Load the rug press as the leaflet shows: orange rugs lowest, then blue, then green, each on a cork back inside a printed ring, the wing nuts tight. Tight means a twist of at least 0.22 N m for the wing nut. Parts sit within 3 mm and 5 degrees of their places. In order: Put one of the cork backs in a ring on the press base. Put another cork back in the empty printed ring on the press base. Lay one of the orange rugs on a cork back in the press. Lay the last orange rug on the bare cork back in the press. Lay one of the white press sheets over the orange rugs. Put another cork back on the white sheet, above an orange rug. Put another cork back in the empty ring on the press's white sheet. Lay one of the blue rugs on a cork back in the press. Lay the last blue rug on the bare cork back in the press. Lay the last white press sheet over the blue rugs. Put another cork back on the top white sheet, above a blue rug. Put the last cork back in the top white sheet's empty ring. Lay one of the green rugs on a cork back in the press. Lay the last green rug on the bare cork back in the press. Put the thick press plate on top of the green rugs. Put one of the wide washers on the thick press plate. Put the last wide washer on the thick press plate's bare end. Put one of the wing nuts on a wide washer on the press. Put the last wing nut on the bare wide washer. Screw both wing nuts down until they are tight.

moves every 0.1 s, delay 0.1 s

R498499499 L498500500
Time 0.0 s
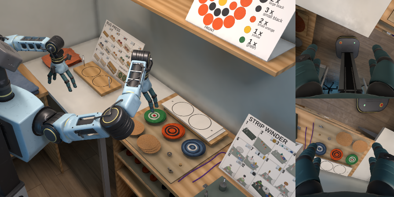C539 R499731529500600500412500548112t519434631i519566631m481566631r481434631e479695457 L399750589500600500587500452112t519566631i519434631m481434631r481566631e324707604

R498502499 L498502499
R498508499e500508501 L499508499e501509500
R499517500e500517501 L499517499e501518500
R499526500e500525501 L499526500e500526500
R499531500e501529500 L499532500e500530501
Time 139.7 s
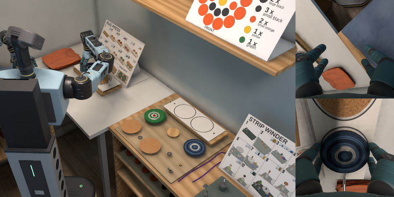C539 R415802703501600500422500437099t519442632i519557632m481561632r481439632e449749634 L330778662531595503405531503078t519547631i519453631m481453631r481547631e254735611

Rt500497500i500503500m500503500r500497500
Rt500495500i500505500m500503500r500497500
Rt500496500i500504500
hold
hold
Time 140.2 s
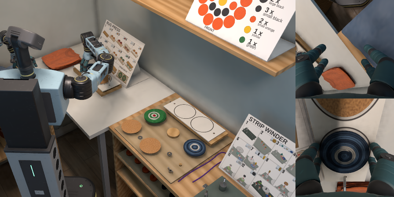C539 R415803703501600500422501437109t519437632i519562631m481564632r481435631e449750634 L329778662531595503405531503078t519547631i519453631m481453631r481547631e254735611

hold
R500497499
R500496499
R500496499i500501500
Rt500498500i500503500m500501500r500499500
Rt500498499
R501499498t500498499
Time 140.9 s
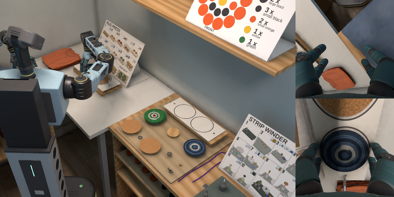C539 R415802703501600500422501437112t519435632i519565631m481565631r481434631e448749634 L330778662531595503405531503078t519547631i519453631m481453631r481547631e254735611

Ri500501500m500501500
hold
R500497499t500499500
R500486499
R502472497
R509455489
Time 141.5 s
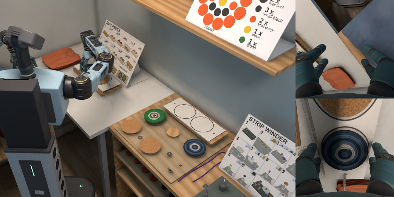C539 R415798703501600500422501437112t519434631i519566631m481566631r481434631e449748634 L329778662531595503405531503078t519547631i519453631m481453631r481547631e254735611

R519446478500501500500
R534456462500506500500
R548474448499511501500e562495466
R557490439499513501500
R559497435498513500500
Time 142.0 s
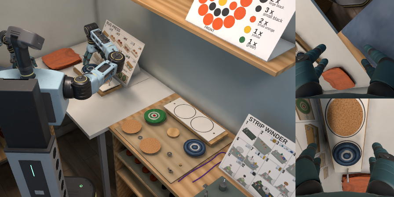C539 R430783687500600502416501445112t519434631i519566631m481566631r481434631e470744623 L329778662531595503405531503078t519547631i519453631m481453631r481547631e254735611

R559499434498512500500
R558500434498512500500
R558500435498512500500
R558500435498512500500
R559500435498512500500
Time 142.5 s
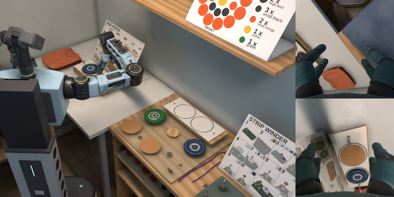C539 R455782660500600502408501461112t519434631i519566631m481566631r481434631e492744594 L330777662531595503405531503078t519547631i519453631m481453631r481547631e254735611

R559500435498512500500
R558500435498512500500
R558499435498512500500
R557499435499512500500e492491420
R558499434499511500500
